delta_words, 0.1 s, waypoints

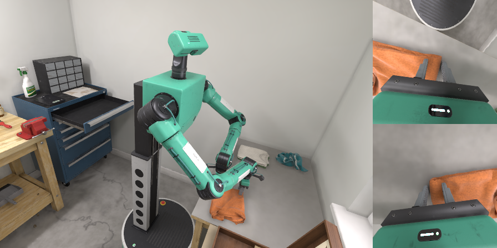R 433 907 890, 0 100 0, -18 0 -98, 36. L 289 907 920, 0 100 1, 19 -1 98, 36. Base. Camera 1740, 5 47 88, 99 -10 0

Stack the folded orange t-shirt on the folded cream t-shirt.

R down 6 away 1 tipaway 1 cw 1 L down 5 near 1 cw 1 B500499500
